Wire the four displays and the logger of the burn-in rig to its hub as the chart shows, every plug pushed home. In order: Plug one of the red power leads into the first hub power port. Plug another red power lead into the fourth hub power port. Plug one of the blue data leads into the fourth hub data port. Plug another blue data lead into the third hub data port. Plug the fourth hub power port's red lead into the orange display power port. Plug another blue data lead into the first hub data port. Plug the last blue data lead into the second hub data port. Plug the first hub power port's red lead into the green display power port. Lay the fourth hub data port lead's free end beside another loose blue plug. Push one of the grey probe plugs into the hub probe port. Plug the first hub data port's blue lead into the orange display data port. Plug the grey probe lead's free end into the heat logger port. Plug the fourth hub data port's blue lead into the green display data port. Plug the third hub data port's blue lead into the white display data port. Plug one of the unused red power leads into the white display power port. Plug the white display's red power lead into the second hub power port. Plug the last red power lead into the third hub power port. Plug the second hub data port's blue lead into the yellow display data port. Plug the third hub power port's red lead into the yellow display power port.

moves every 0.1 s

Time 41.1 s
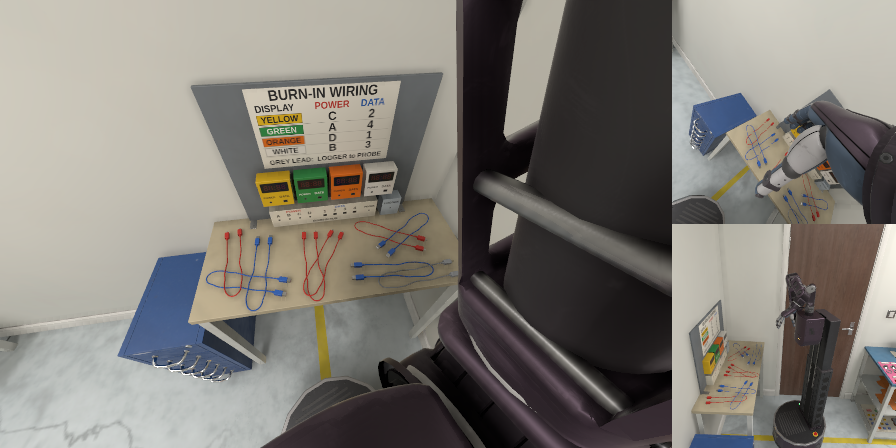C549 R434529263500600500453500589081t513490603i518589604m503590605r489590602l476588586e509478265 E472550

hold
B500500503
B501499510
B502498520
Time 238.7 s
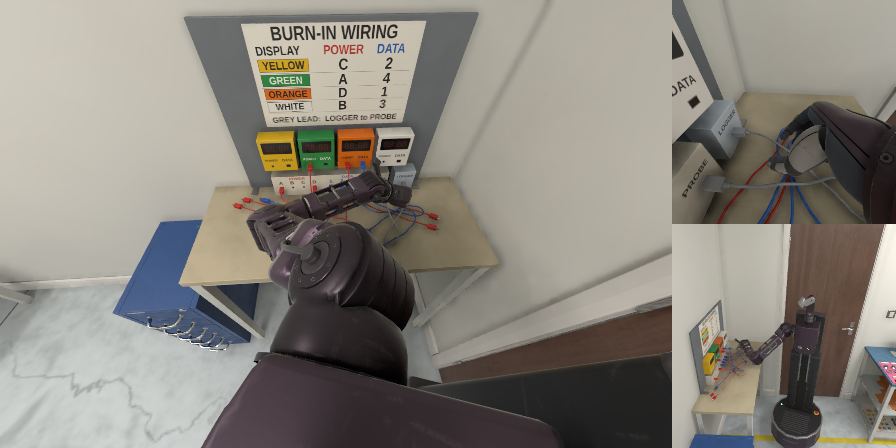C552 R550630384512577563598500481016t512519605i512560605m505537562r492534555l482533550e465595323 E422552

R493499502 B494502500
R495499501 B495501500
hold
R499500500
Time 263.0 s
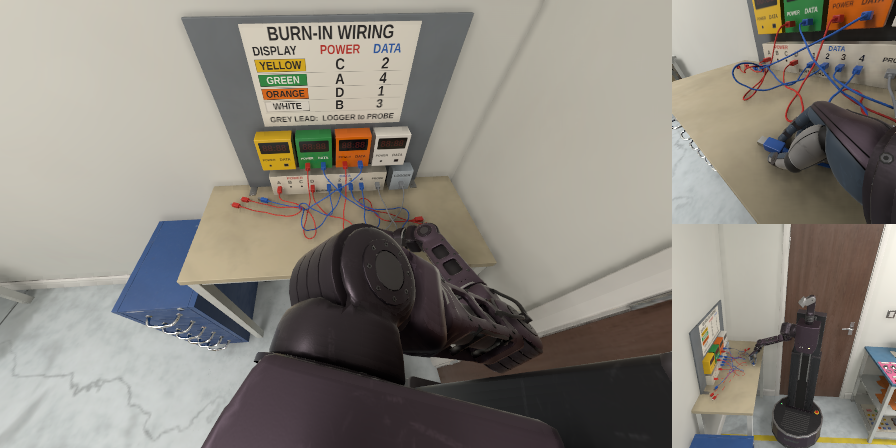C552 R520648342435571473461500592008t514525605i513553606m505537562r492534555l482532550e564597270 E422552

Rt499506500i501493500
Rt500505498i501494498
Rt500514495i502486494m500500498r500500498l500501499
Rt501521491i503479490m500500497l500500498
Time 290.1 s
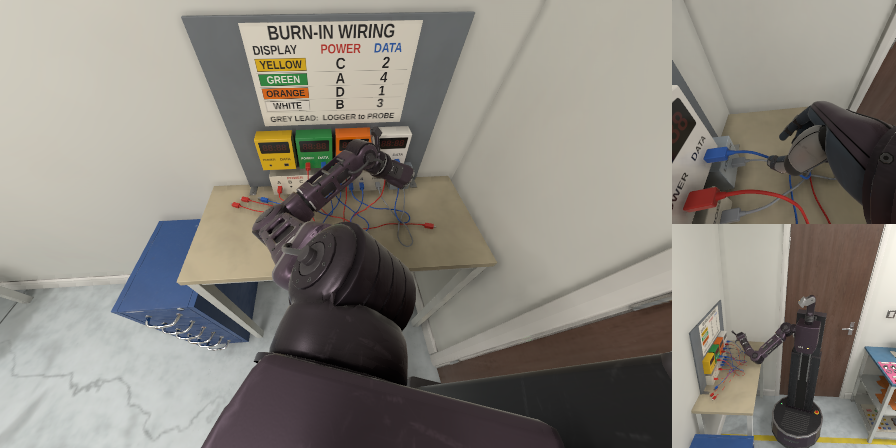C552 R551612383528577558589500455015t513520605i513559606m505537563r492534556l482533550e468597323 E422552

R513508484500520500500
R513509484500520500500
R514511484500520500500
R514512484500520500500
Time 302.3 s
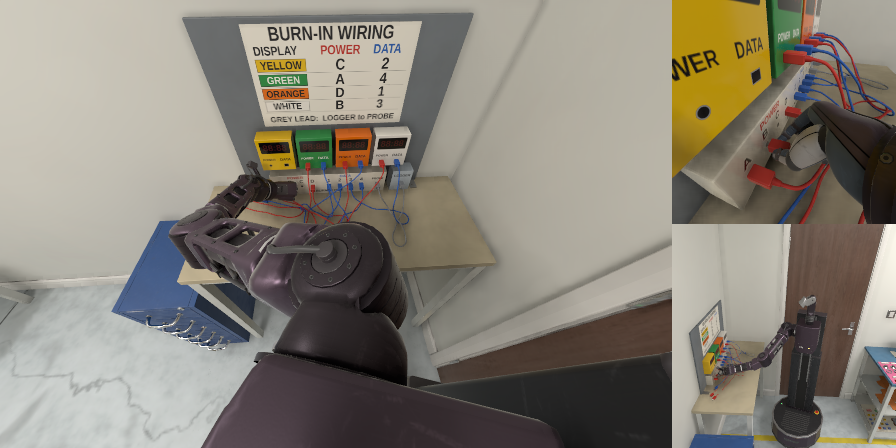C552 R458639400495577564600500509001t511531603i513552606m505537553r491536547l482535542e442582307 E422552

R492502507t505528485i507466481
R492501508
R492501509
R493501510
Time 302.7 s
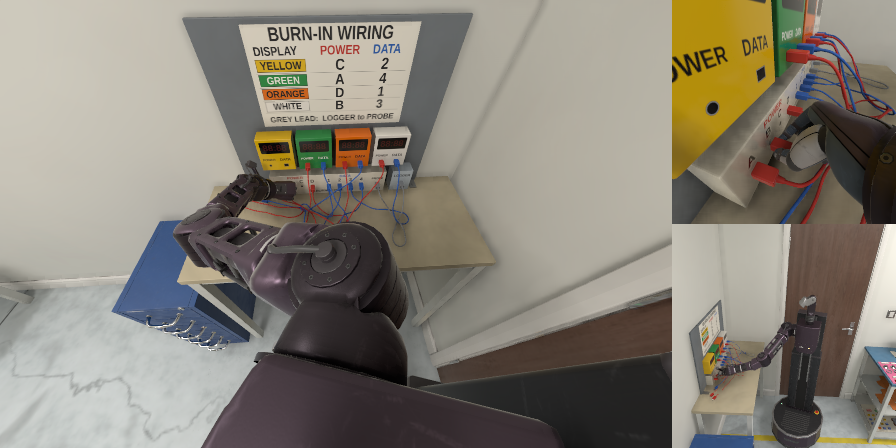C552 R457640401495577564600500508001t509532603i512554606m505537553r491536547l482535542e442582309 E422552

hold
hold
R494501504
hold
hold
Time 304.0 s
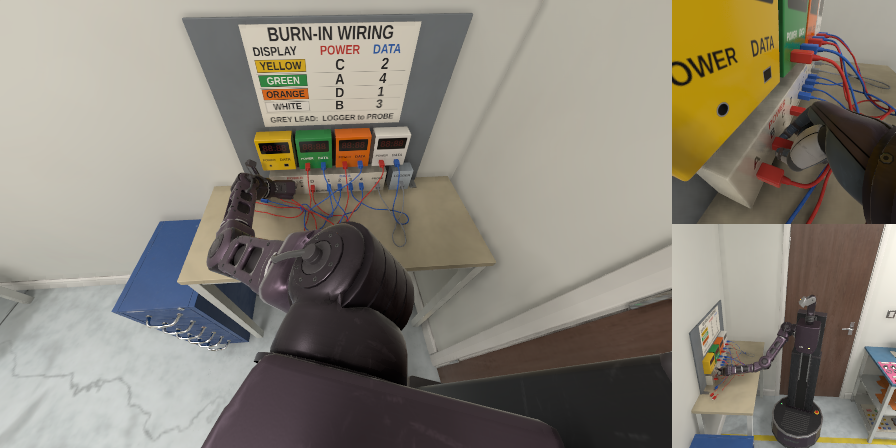C552 R457640402495577564600500508000t509534602i512556607m505537553r491536547l482535542e451596307 E422552

Re522518507
R495501504t505518492i505471489e520514507
R498500502500499500500t501505498i501491498e513509503
R501499499t500499500i500501500e506506499
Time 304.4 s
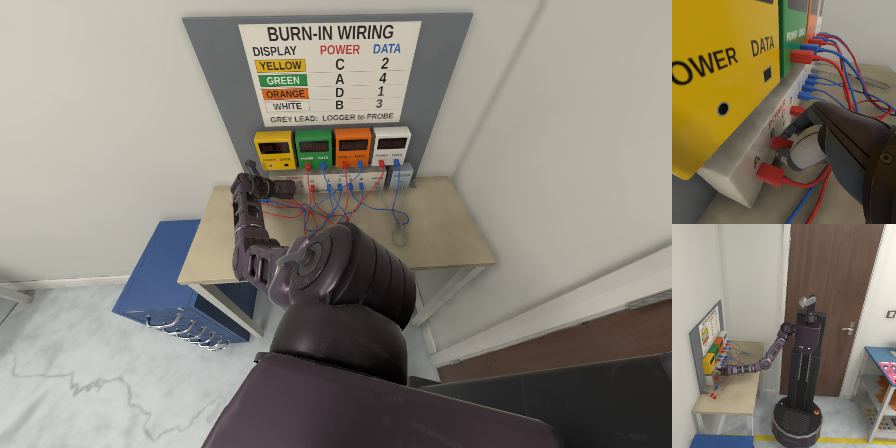C552 R457639402495577564600499508001t508533602i512557607m505537553r491536547l482535542e459603308 E422552

R501499499t500497500i500503499
R500496498t501495500i500504499
R501488493t503489501i501504499m500498503r500500501l500499501
R499482487500498500500t503490502i500502499m500499506r500498505l500498504
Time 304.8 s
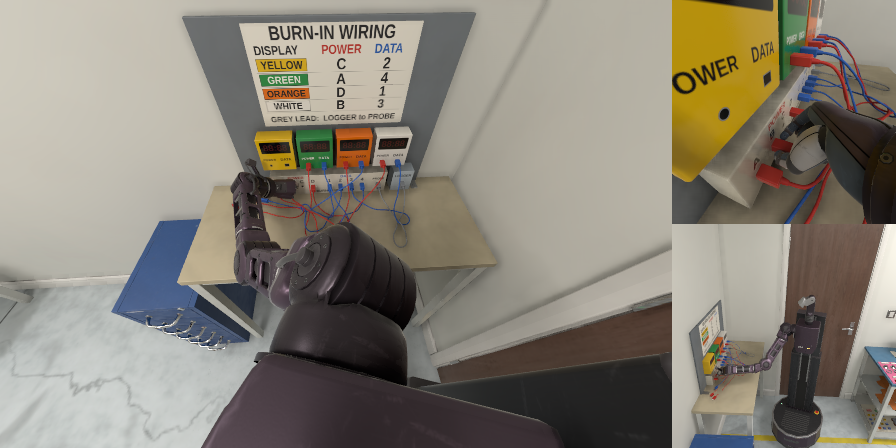C552 R458638400495577564600500509009t509527602i512561606m505537553r491536547l482535543e459604305 E422552

R493482483500492500500t503493502i500499500m500500507r500499504l501497504
R487487480500486500500i500498500m500500505r500499506l501499505
R485493481500482500500i500498500m500500504
R485496483501481500500m500500502r500499504e506515477
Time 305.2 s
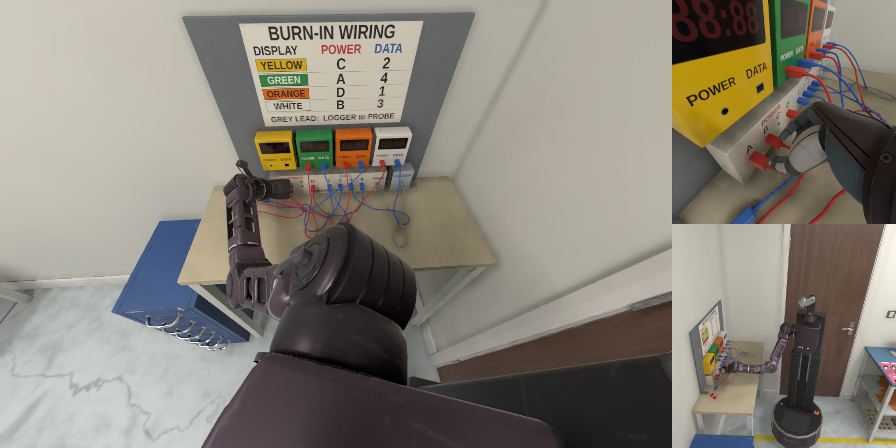C552 R453632393483577561596500526015t512520604i512560606m505536561r491534553l482533548e458608295 E422552

R484497486501481500500r500500502l500500502e509514481
R483497488500481500500i500499500m500501501r500500501
R483498490500481500500
R483499493500481500500
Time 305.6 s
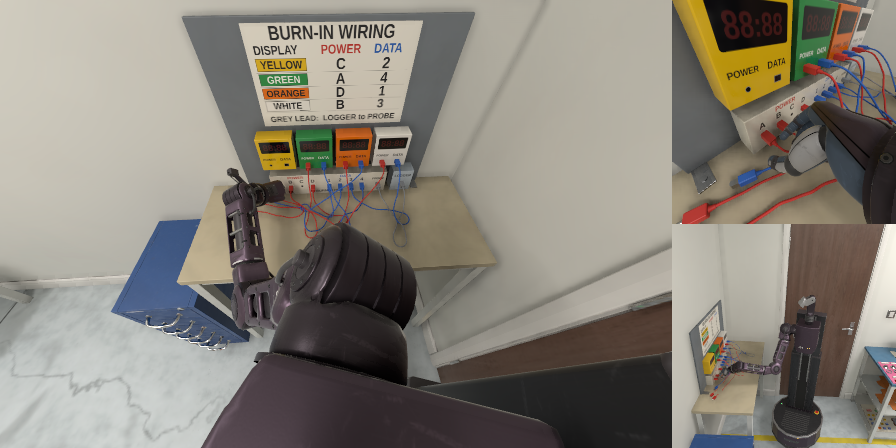C552 R445631388467577555586500552015t512520604i512559605m505537562r491534555l482533550e461613288 E422552

R483501496500481501500
R482504499500481501500
R482506502500481500500
R482509505500482500500
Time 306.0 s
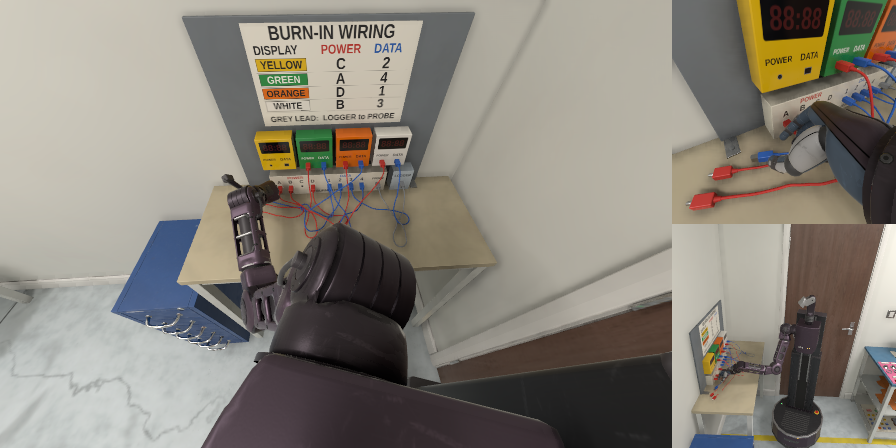C552 R437633387454577544568500573015t512520604i512559605m505537562r491534555l482533550e465615288 E422552

R481511508500481501500
R481513509500481501500
R482512510500482501500
R484511510500484500500
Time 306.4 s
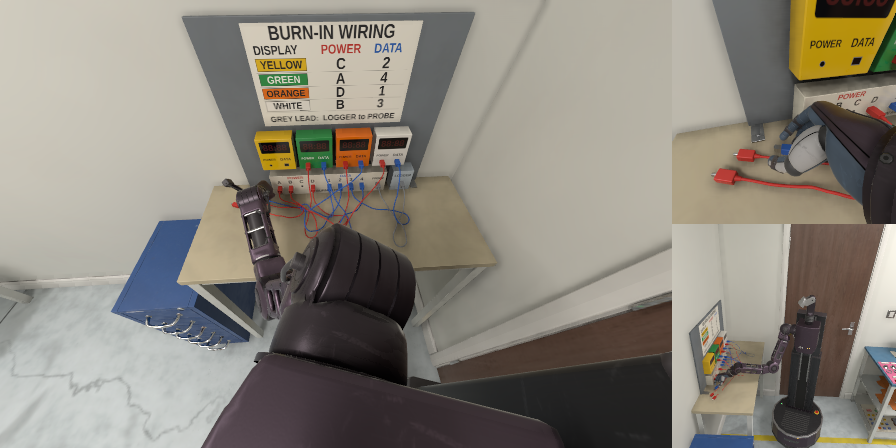C552 R429638391443577530547500588015t512520604i512559605m505537562r491534555l482533550e470616295 E422552

R488508508500488500500
R493505505500492500500
R497502502500496501500
hold
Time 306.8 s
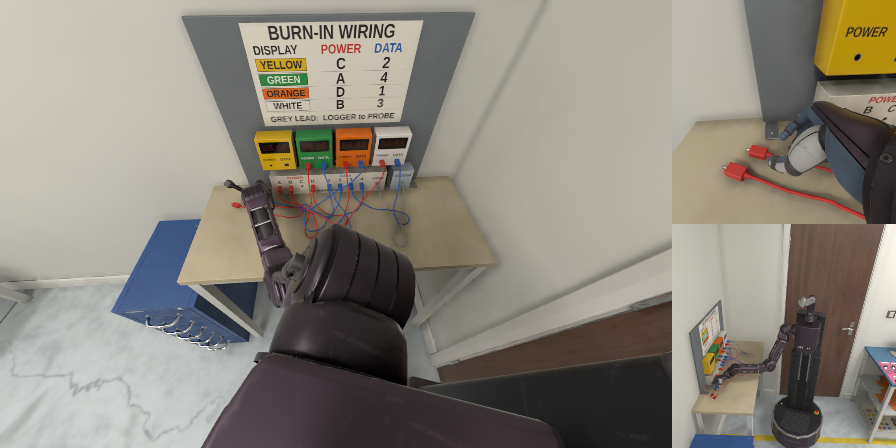C552 R425641393440577522535500594015t512520604i512559605m505537562r491534555l482533550e473615300 E422552

hold
R499500500
R494504501500501500500
R489508503500503499500
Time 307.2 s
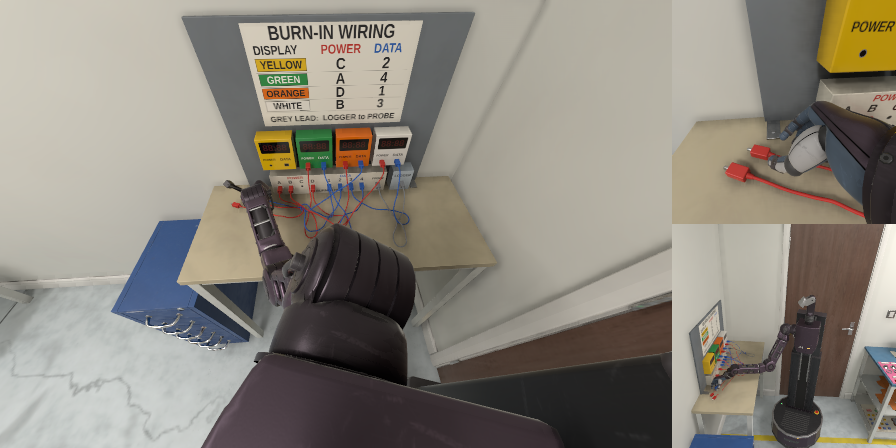C552 R423642394440577523536501593015t512520604i512559605m505537562r491534555l482533550e472615301 E422552

R487511504501504499500
R487513504501504500500
R490512502500502500500
R494509501
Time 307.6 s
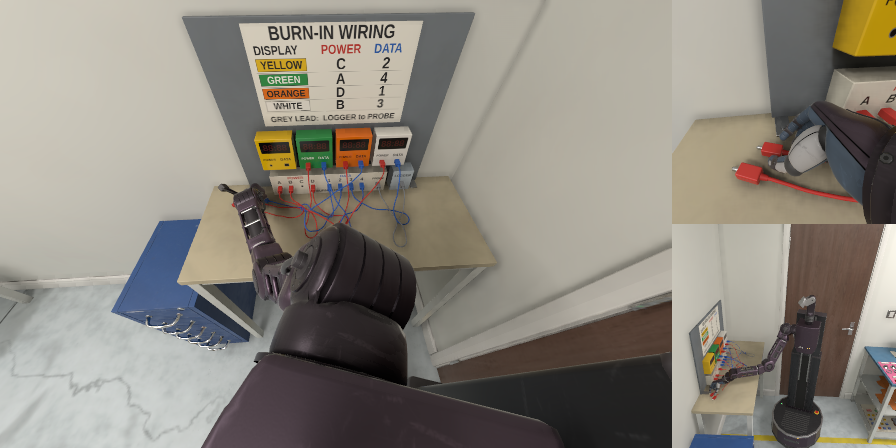C552 R419646396442577526540500592015t512520604i512559605m505537562r491534555l482533550e467611303 E422552

R498508500
hold
R500503500
hold
Rt500505500i500494500
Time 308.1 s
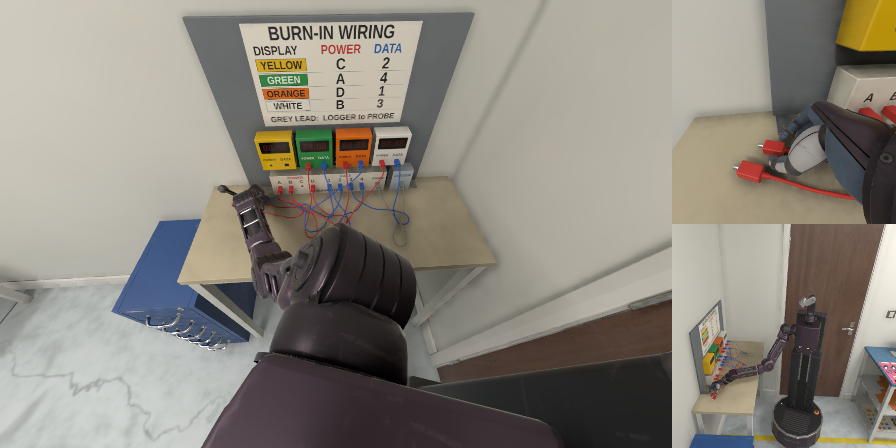C552 R418648396442577526540499592015t512520604i512559605m505537562r491534555l482533550e467611304 E422552

R500502499
Rt500505500i500494500
Rt501504500i501494500
R500501499t501504500i501494500
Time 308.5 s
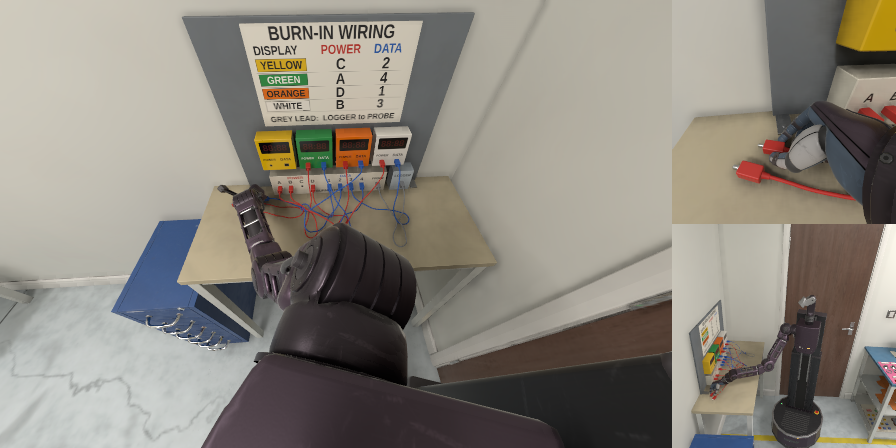C552 R418648396442577526540499592007t512525605i513553606m505537562r491534555l482533550e467611303 E422552

Rt500501500i500498500
Rt501505498i501494498m500500499
Rt501510497i502490496m500500497r500500498l501500498
Rt501513496i502488495
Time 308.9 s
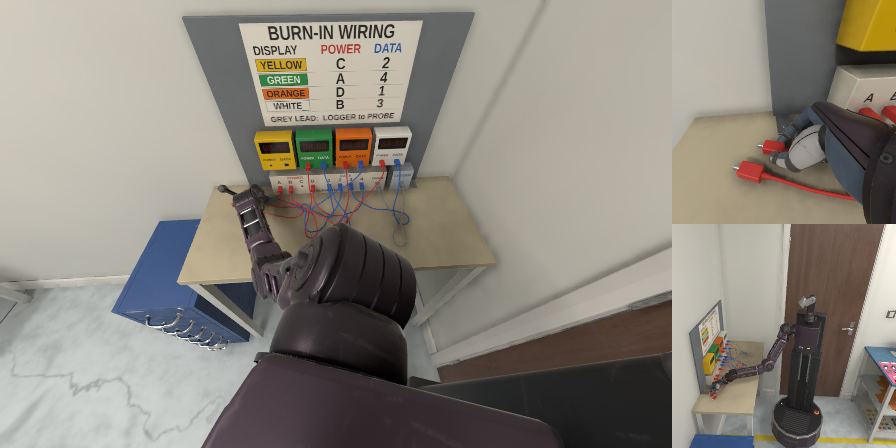C552 R418648396442577526540500592005t513526604i513550606m505537561r491534555l482533549e467611303 E422552

Rm500500497r500500497
Rt501513496m500500497l501500498
Rt501515495i502487496r500500498
R501493497t502522492i503481492m500500497r500500498l500500498
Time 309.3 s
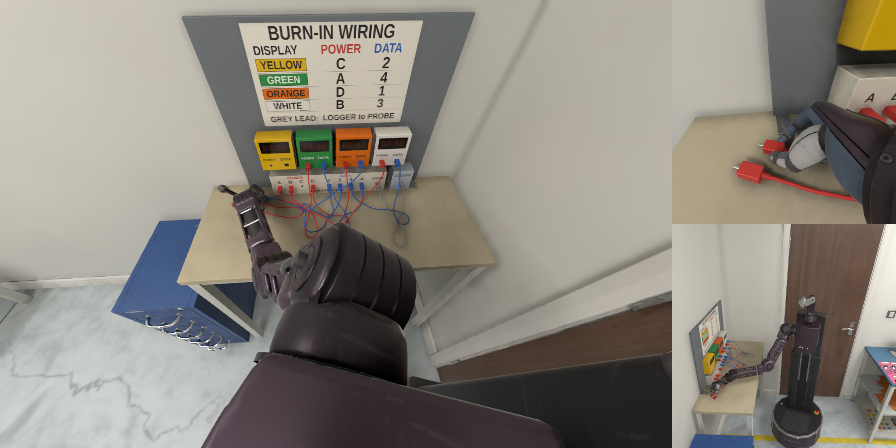C552 R418648396442577525540500592004t512527604i513550605m506537558r491534552l483533547e467611303 E422552

R502483494500501500500t503522491i504479491r500500498l500500498
R509475488500506500500t503516495i500484494m500500498r500500498
R517472483500512500500t505511496i495487494m500500498r500501498l500501498
R524472481500517500500t507510498i499488496m500500498r500501498
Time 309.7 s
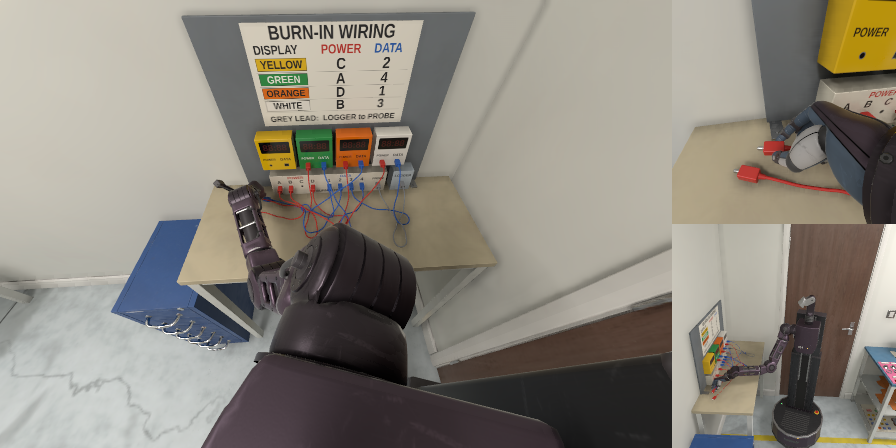C552 R422639392444577530547500588004t511528604i515550606m506537555r491534550l482533545e465613296 E422552

R527474481501519500500t506513496i501486495m500500498r500501498e492504475
R529477482501520500500t504516494i502486494m500501498l500501499
R529479484500520500500t502519493i503483493r500501499
R529481486500521500500t501520492i503481492
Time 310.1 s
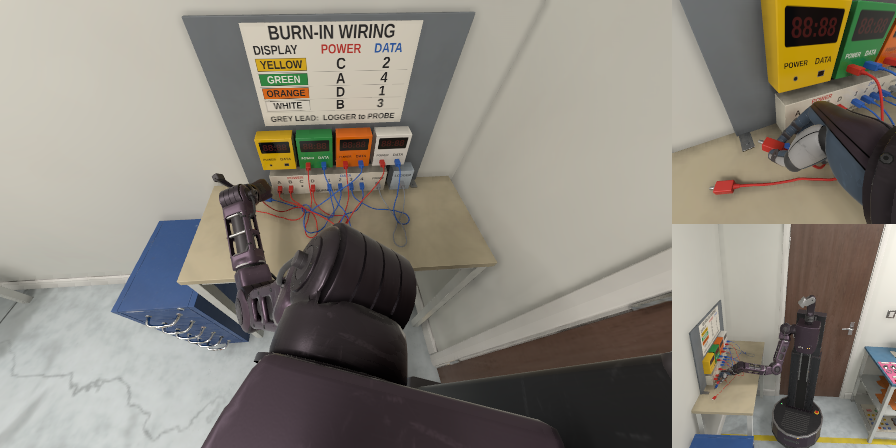C552 R434629385454577545569500572004t515527604i514550605m506538552r491535548l482534543e461613286 E422552

R528484489500521500500t500522491i503479490r500501499e498500494
R527485492500520500500r500501499l500501500e501500500
R528485495500520500500i502478490e497497503
R527485498500520500500t503521491e489491503
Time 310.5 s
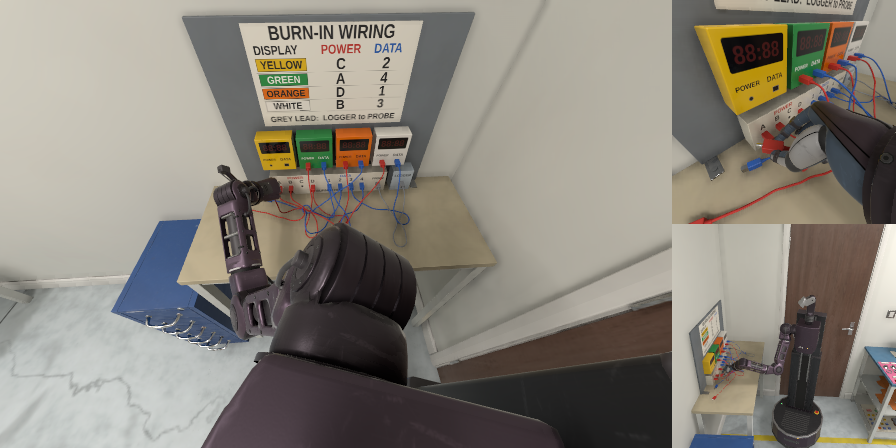C552 R446623382468577556587500549004t512528604i516550605m506538552r492536547l481535543e460613285 E422552

R526486501500520499500e485488506
R526485504500521499500e481483508
R526485506500521500500e478478510
R526486508501520500500e477475513
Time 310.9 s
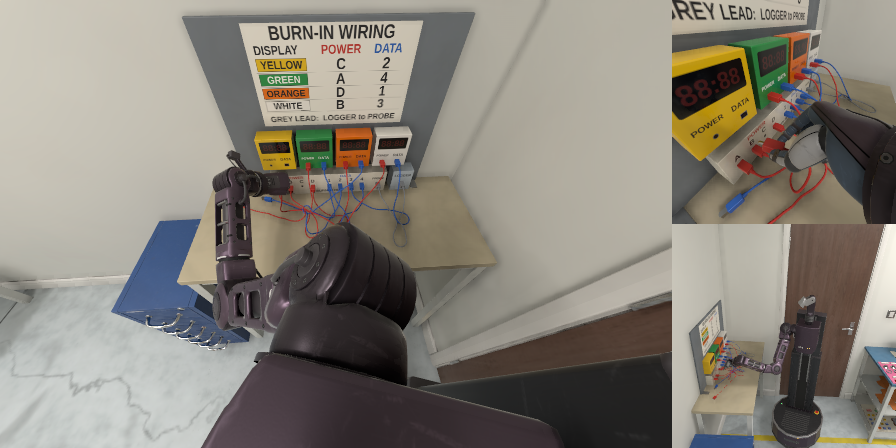C552 R457617384486577562598500522004t514528604i513550605m506538552r492536547l481535543e453606287 E422552

R526490509501519499500e479474515
R519509508500515499500e489484513
R513529505500510500500t501519493i503481492e502499509
R510540506500505500500t501518494i503482493
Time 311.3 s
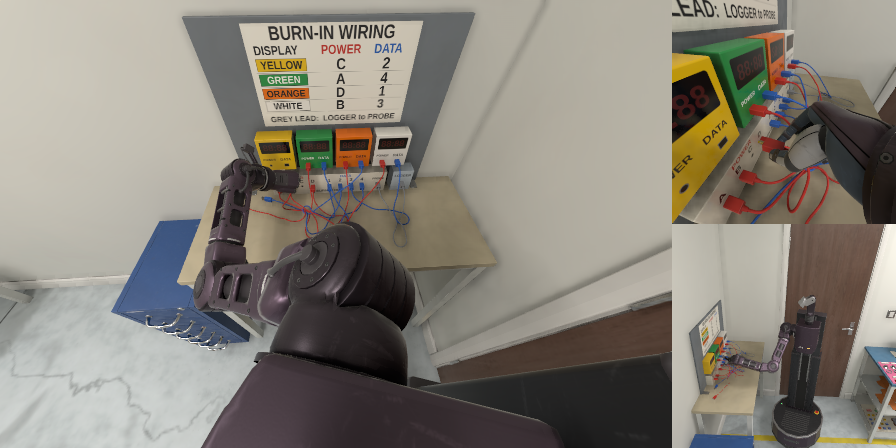C552 R466621388500577564600500501004t514528604i516550606m506538552r492536547l481535543e448600292 E422552

R511540508t501515495i500484494
R509534511t504512496i495486494
R507527512t505515495i501484494
R504520511t504517494i502482493
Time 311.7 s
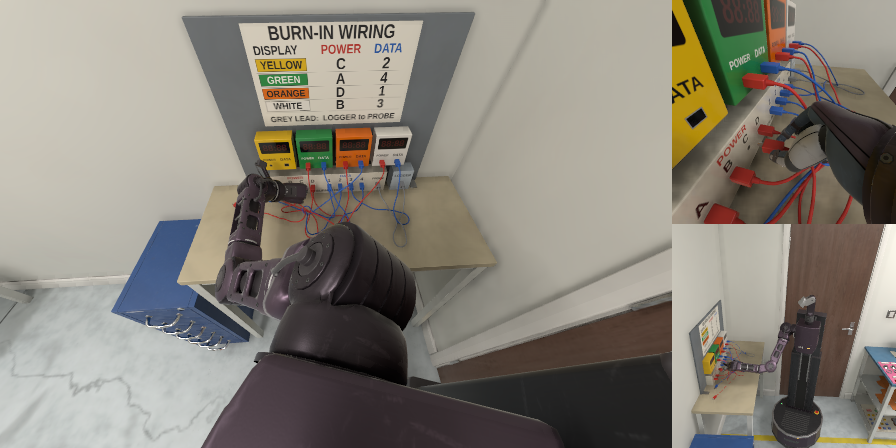C552 R470636392501577564600499499004t514527604i514550606m506538552r492536547l481535543e454605297 E422552

R501515508t503519493i503480492
R500508504t501518493i502482492
R500503501t500511497i500488496
Rt499509497i501491497
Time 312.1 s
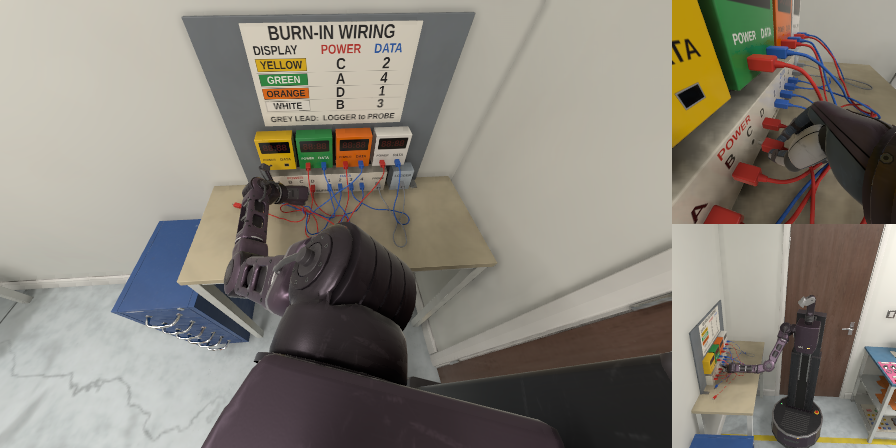C552 R470640395501577564600500499004t516527604i515550606m506538552r492536547l481535543e457605299 E422552

Ri500490496
Rt499510497
R500498500499499500500
R501497501497496500500
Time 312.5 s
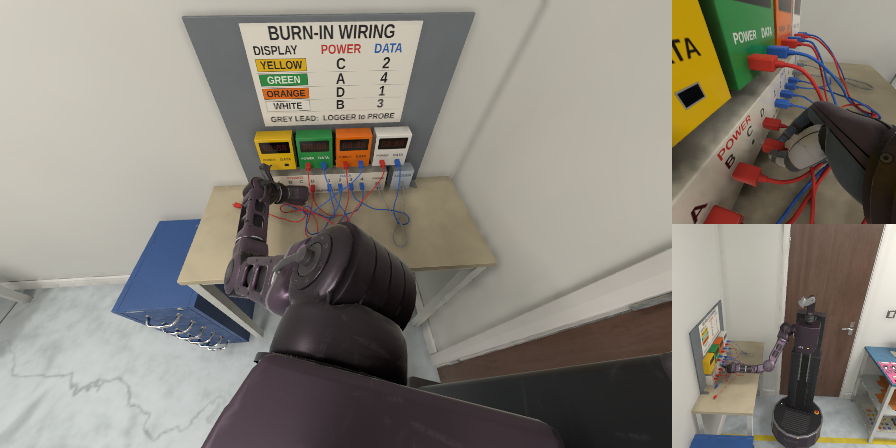C552 R470640395501577564600500500005t515527604i513550605m506538552r492536547l481535543e457605300 E422552

R501497502497496501500
R499498504
R498499505500499500500
R498500505
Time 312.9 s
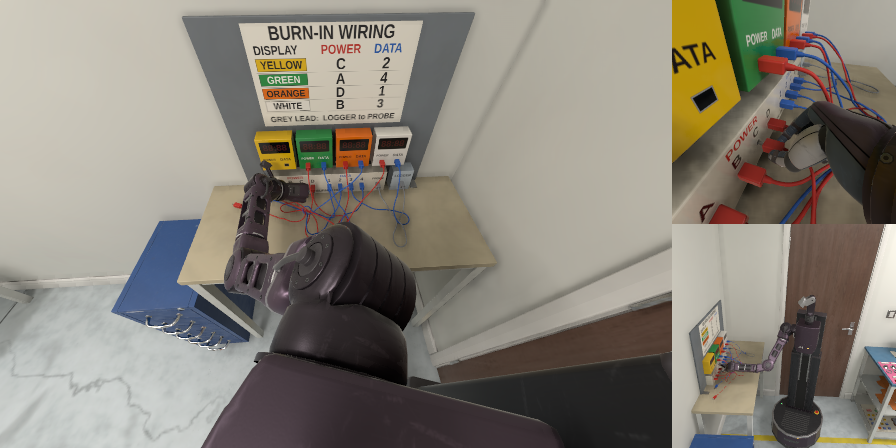C552 R469639397498579562600500503005t514527604i513550605m506538552r492536547l481535543e457604301 E422552

R499500503
Rt500511497i502489497
Rt500513496i502487496
Rt501515495i503484494
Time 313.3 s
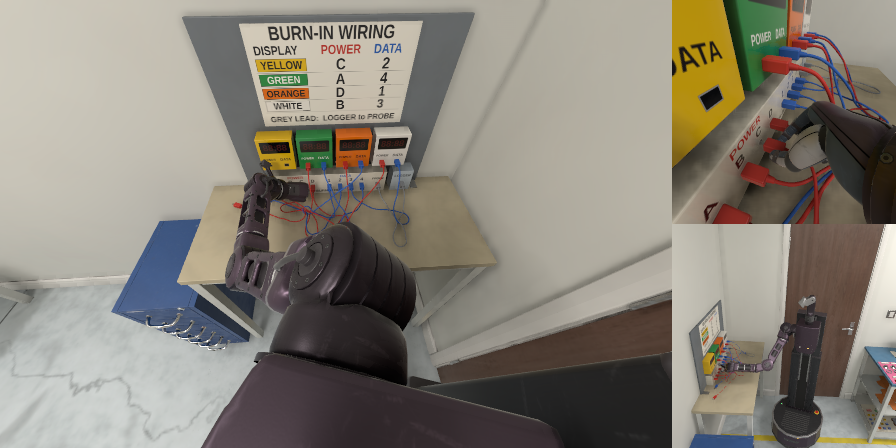C552 R469640398498579562600500504005t513527604i513551606m506538552r492536547l481535543e457604302 E422552

Rt501517494i503481492
R499499502t503526488i506473486m500500501
R498499504t503529486i506470484
R498499505t503530485
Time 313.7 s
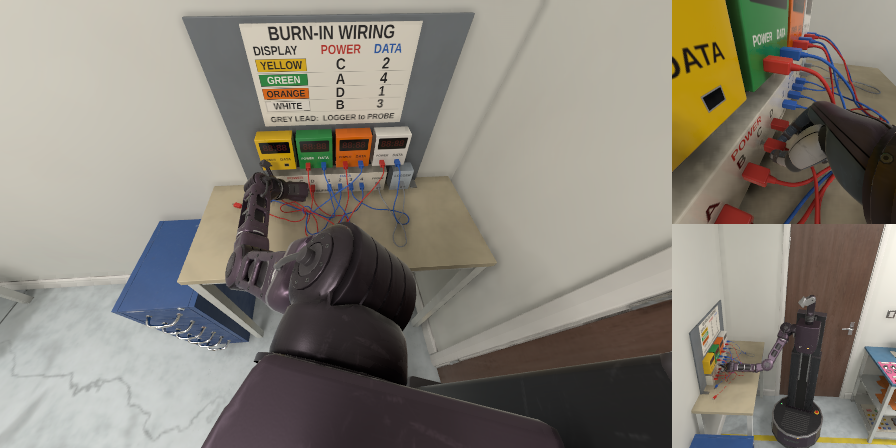C552 R469639398498579561600500503003t513528604i513550605m506538553r492536547l481535543e457604303 E422552

R498500505t503529486i506470483
R497501505
hold
hold
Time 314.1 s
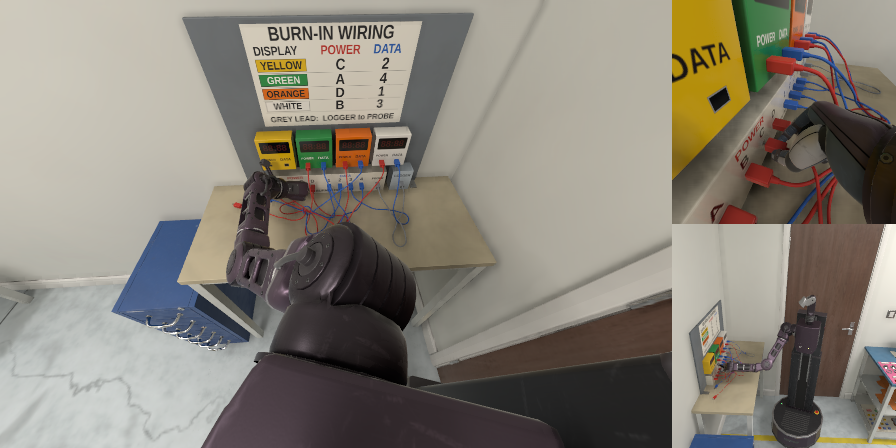C552 R469639399498579561600500503003t512529604i513551605m506538553r492536547l481535543e457603305 E422552

R498500504
R497500505
R496500506
R496500507
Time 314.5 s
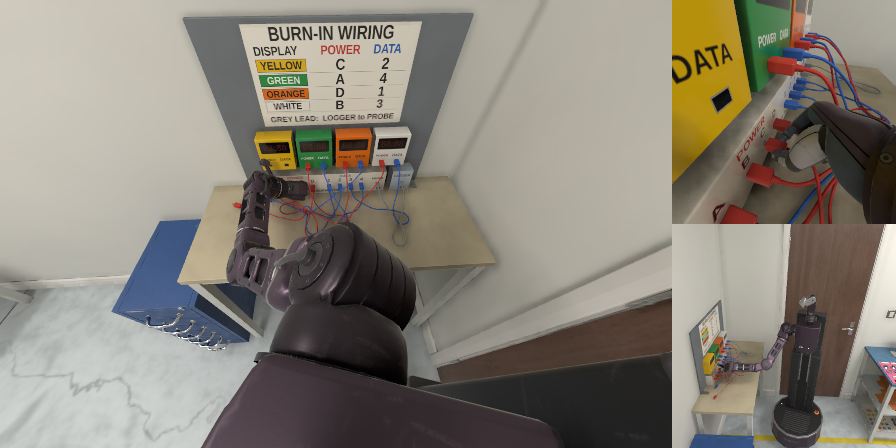C552 R468639400498579561600500503003t512529603i513552605m506538553r492536547l481535543e457603305 E422552

R496500508
R496501509t506527487i507468483
R495501509
Rt507527487
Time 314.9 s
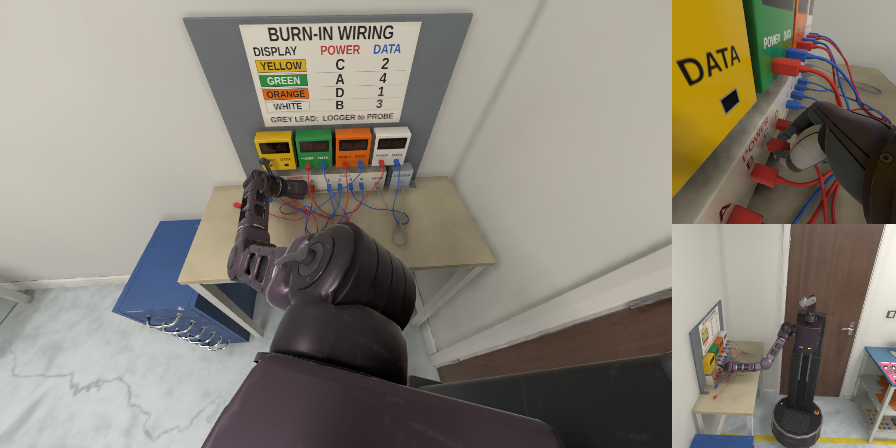C552 R468639401498579561600500503002t509530603i513553606m506538553r492536547l481535543e457602307 E422552

hold
hold
R497502508
R498502509
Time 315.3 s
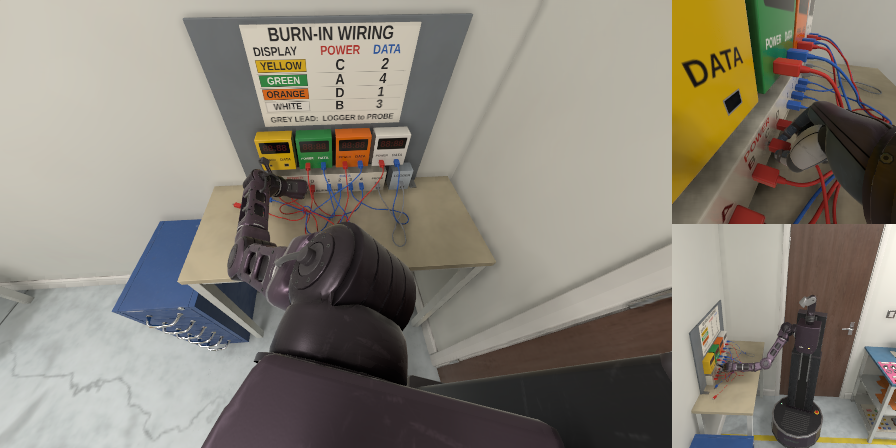C552 R468639402498579561600500503002t508531603i513553606m506538553r492536547l481535543e457602308 E422552

R498502509
R498502506
hold
hold
R499500502500500500500t504514495i503482494
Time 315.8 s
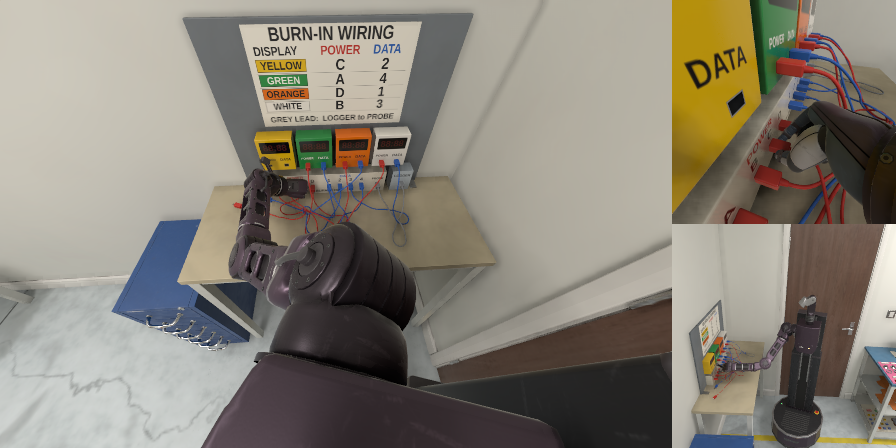C552 R468639402498579561600500503002t507531603i513553606m506538553r492536547l481535543e457602308 E422552

R500499499t500501500i500499500
Rt500498500i500502500
R500497499t500496500i500504500
R500490494t502489500i500509499m500500502r500500501l500500501
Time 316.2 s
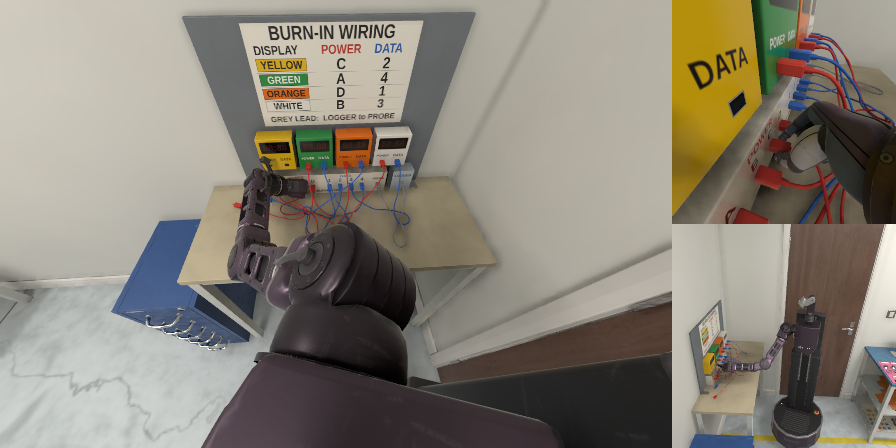C552 R469639401498579561600500503006t507528603i512556606m506538553r492536547l481535543e457602306 E422552

R500481489t504485501i500511499m500497504r500497503l501498504
R498474485t504489501i500507499m500500505r500499504l500499503
R496471482t503494501i500502500m500500505r500499503l501498504
R496475477m500500505r500500505l501499503
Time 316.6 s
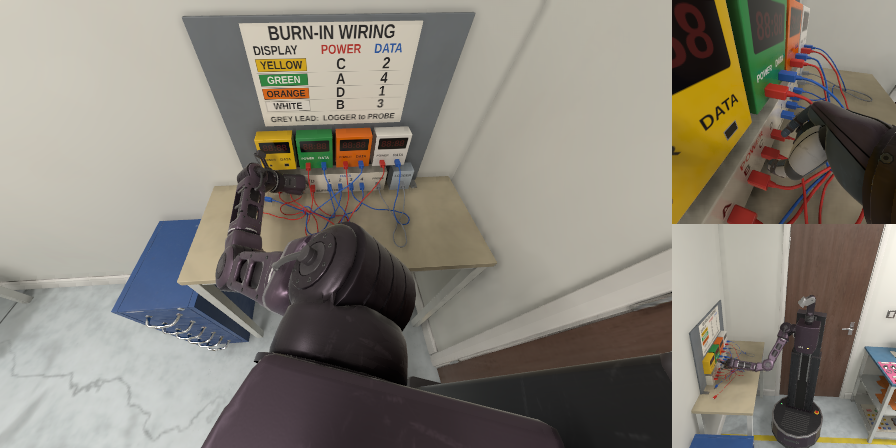C552 R468629396498579561600500503023t511515604i512565605m506537558r492535551l482534546e453601300 E422552

R498480471i500499500e486498474
R500482468t501500500r500500504
R499482468l500500501e494504473
R487485478502497500500r500500501l500500501e504511482
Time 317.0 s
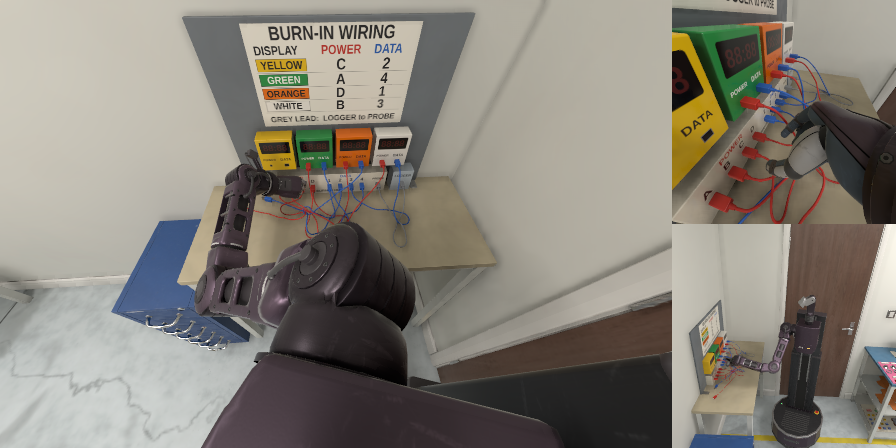C552 R467621383498579561600500503023t512515604i512564605m506536562r492534555l482533549e448601289 E422552

R473491490504492500500l500500501e511514490
R463504496505489500500m500500501e518518495
R457515497505487501500e523521498
R455521496505486501500e521518499
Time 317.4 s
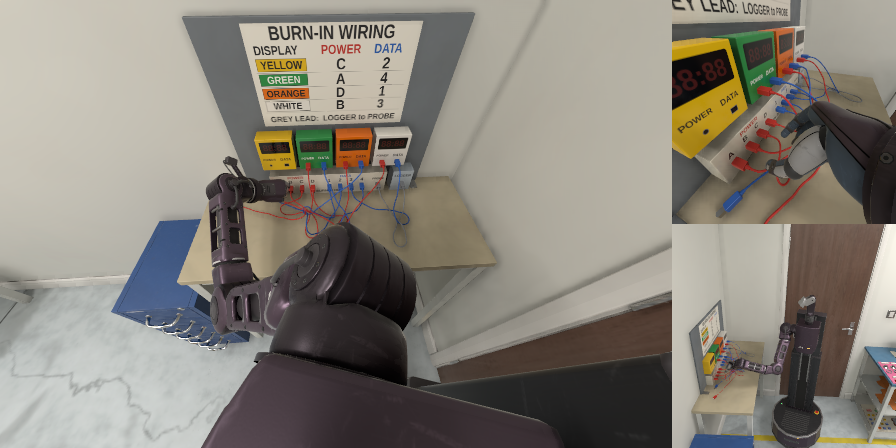C552 R452622381488575565599500517023t512515604i512564605m506536562r492534556l482533550e455609285 E422552

R458523496505487501500e516512499
R468529496504490502500e512509500
R480534500502494502500
R490531512501497501500
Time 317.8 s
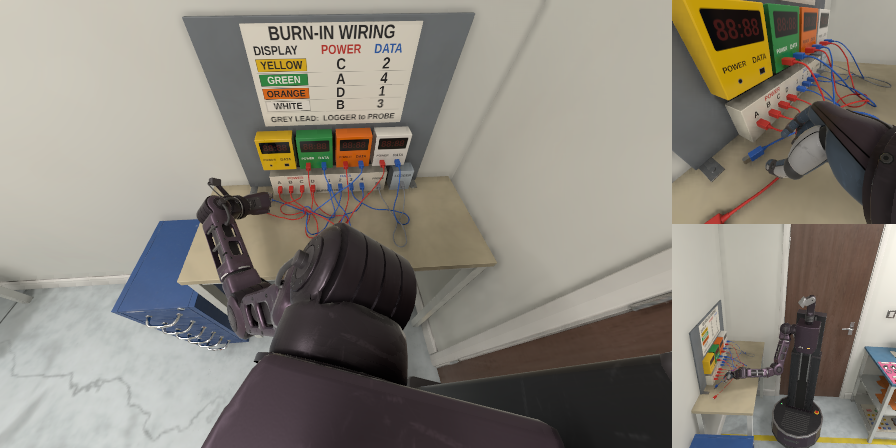C552 R438633380478571567595500531023t512515604i512564605m506536563r492534556l482533550e460612286 E422552

R496524524
R499514525
R500506519
R500500510
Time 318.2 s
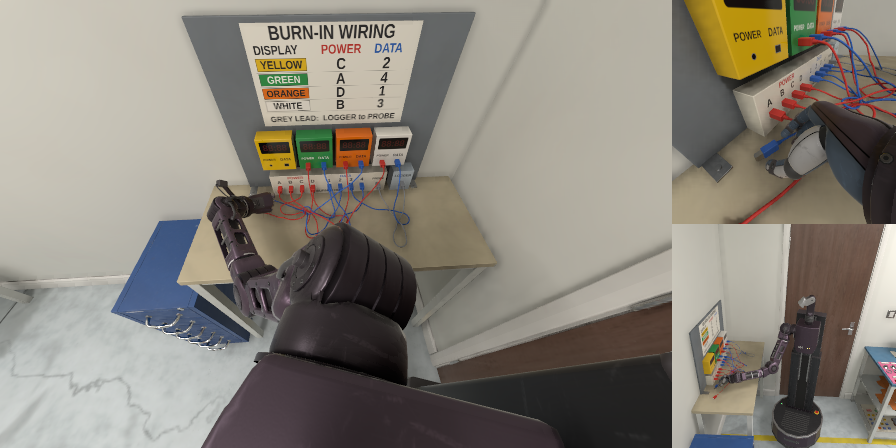C552 R437641389478571567595500531023t512515604i512564605m506536563r492534556l482533550e460610295 E422552

hold
R500499499
hold
R500500500
R498503507
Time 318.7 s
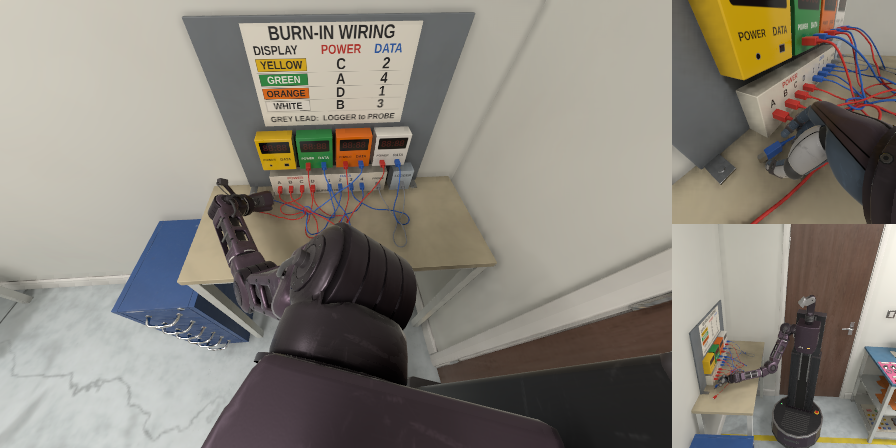C552 R437641390477571567595500532023t512515604i512564605m506536563r492534556l482533550e460610296 E422552

R496505513
R495508516500499500500
R496511513
R498512507
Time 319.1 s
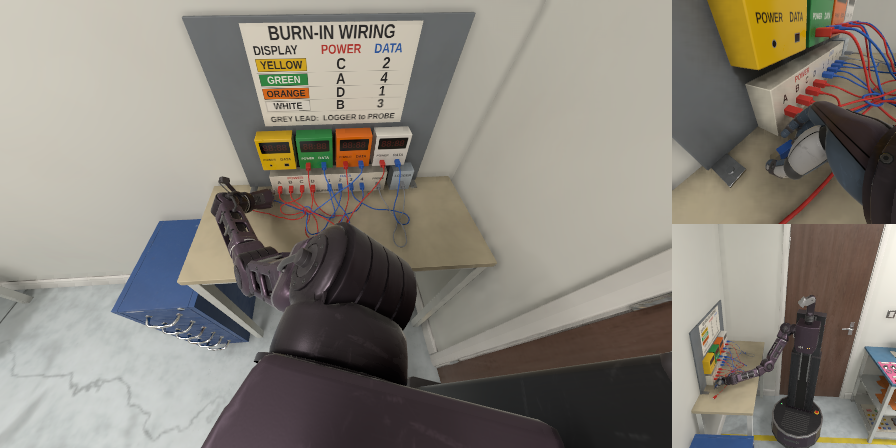C552 R435645396477571567595500532023t512515604i512564605m506536563r492534556l482533550e460606303 E422552

R499511501
R501508493
R501505487
R502502483
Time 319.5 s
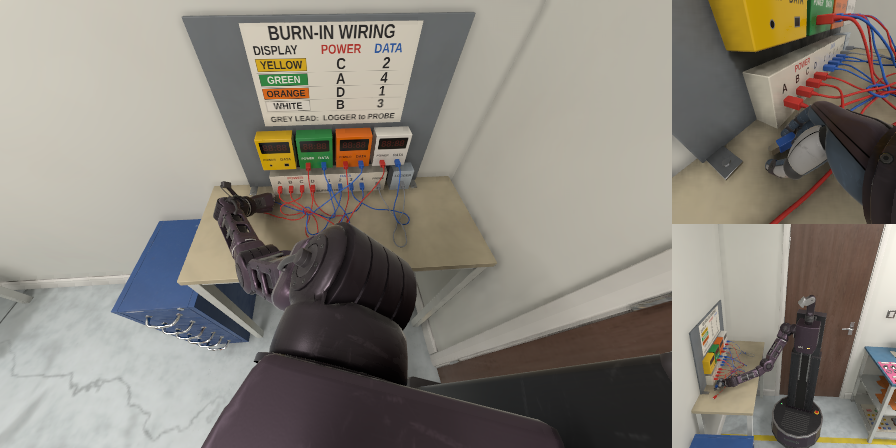C552 R435648395477571567595500532023t513515604i513564605m506536563r492534556l482533550e461606303 E422552

R502501480
R502501480
R501501480
R502499482
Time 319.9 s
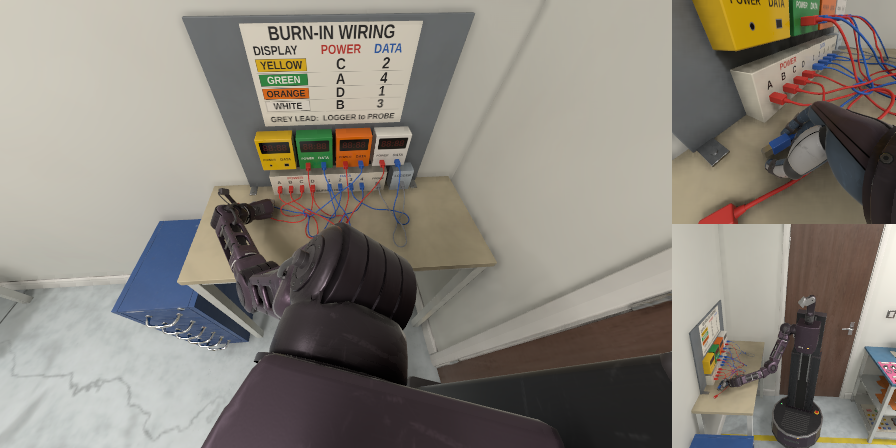C552 R435648388477570567595500533023t513515604i513564605m506536563r492534556l482533550e462611295 E422552

R502495484
R503488491499497499500
R505483497499493499500
R509486499498487499500
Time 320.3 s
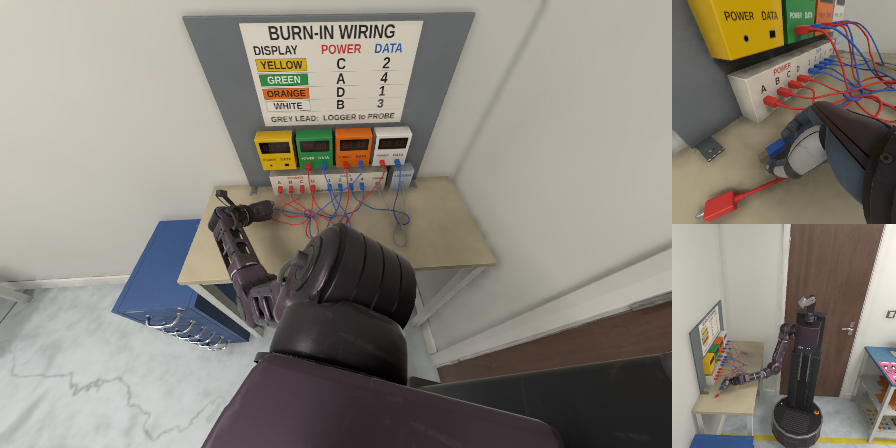C552 R436644384474572565593500537023t513515604i512564605m506536563r492534556l482533550e463613289 E422552

R512492498497483499500
R513495497497481498500
R512495497497482498500
R511496497498483498500
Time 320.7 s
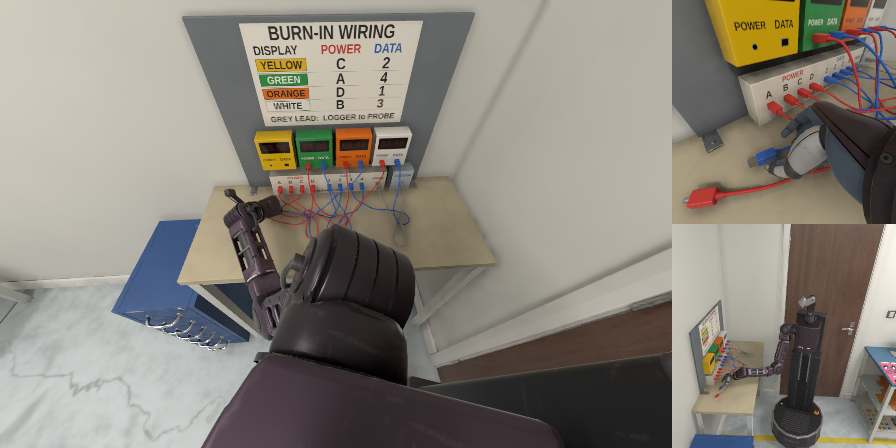C552 R441642382461575553581500559023t513515604i512564605m506536563r492534556l482533550e471619285 E422552

R509497498498486498500
R506498499499492499500
hold
hold
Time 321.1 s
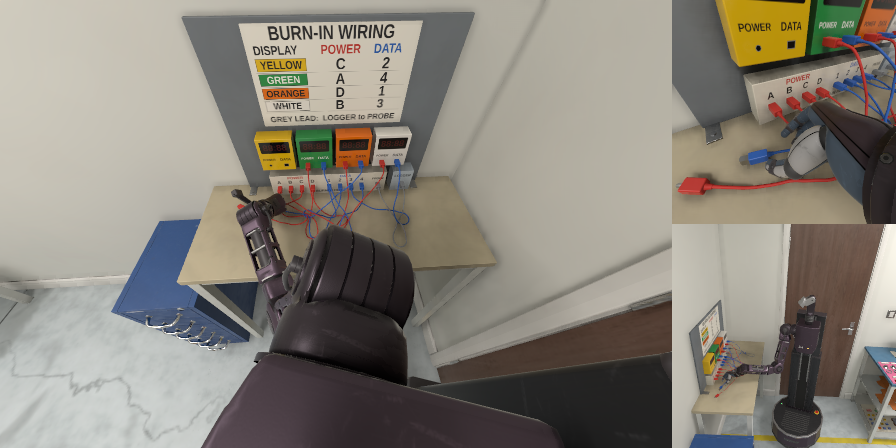C552 R443641382456577546572500569023t513515604i512564605m506536563r492534556l482533550e476621285 E422552

hold
hold
R497502501500495500500
R495504503500489500500
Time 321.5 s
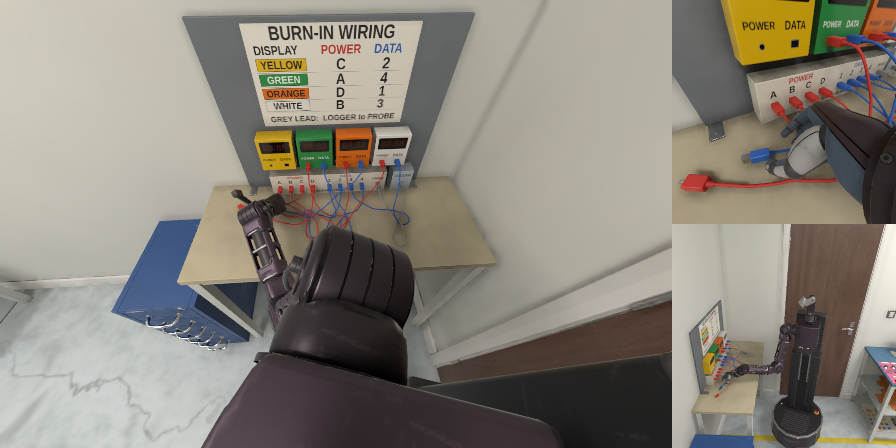C552 R442642382454577544569500572023t513515604i512564605m506536563r492534556l482533550e476621286 E422552

R495506504500486500500
R495506505501485500500
R494507506501484501500
R493509506500486501500
